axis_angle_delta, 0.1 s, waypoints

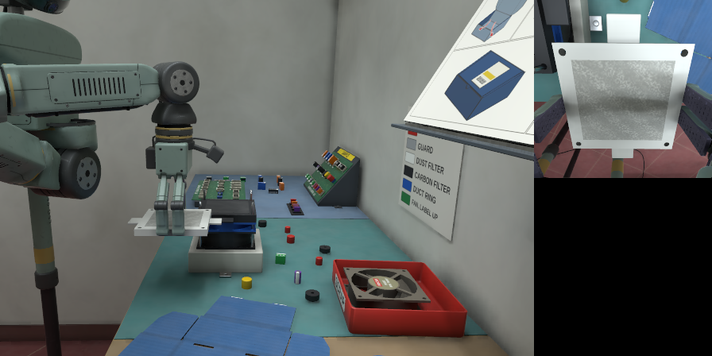R 480 -155 127, 1 0 -100, 1 -100 0, 119. Base. Camera 592 -880 366, 7 98 -21, 100 -6 3

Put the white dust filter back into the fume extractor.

position: 0.9 1.2 3.7; rotation: -0.01 0.09 1.00 8.0; gripper: 11.0
base: 0.0 0.0 0.0
